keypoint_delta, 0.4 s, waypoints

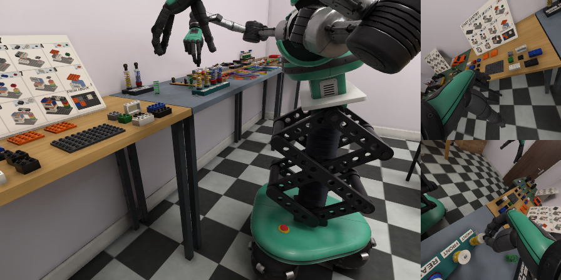R -58 94 1070, 0 100 0, -17 0 -99, 4, tips 15 37 124, 24 56 125, 6 56 125, -10 43 56, -22 42 51. L -55 21 562, 1 100 0, 99 -1 -11, 96, tips 15 12 123, 21 -106 124, 4 -106 125, -13 -107 122, -28 -104 102. Base. Camera 1042, -1 41 91, 100 3 0

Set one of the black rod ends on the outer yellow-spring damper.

R498506500502501491503500500t501507498i499497499m499496498r500499500l500500500 B500500500
